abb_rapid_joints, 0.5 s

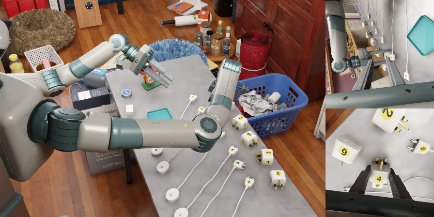R joints 64 52 -54 69 85 -94 -79, 670 -469 25, 0 27 -96, -100 -1 0, 49. L joints 57 -7 -44 78 72 -69 60, 625 -299 173, -2 -88 -48, -3 48 -88, 35. Torso joints 640. Camera -546 -887 1151, 67 35 -65, 45 -89 -2
T_ROB_R: MoveAbsJ [63.5,52.5,-53.9,68.8,84.9,-94.5,-79.0], vmax, fine, tool0;
T_ROB_R: g_MoveTo 49.2;
T_ROB_L: MoveAbsJ [57.1,-6.9,-44.1,78.2,72.3,-69.1,60.0], vmax, fine, tool0;
T_ROB_L: g_MoveTo 35.0;
Set_torso [640.4];

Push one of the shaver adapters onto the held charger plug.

T_ROB_R: MoveAbsJ [63.4,52.4,-53.9,68.8,84.9,-94.4,-79.0], vmax, fine, tool0;
T_ROB_R: g_MoveTo 65.2;
T_ROB_L: MoveAbsJ [57.0,-6.8,-44.1,78.6,72.1,-68.9,59.8], vmax, fine, tool0;
T_ROB_L: g_MoveTo 64.9;
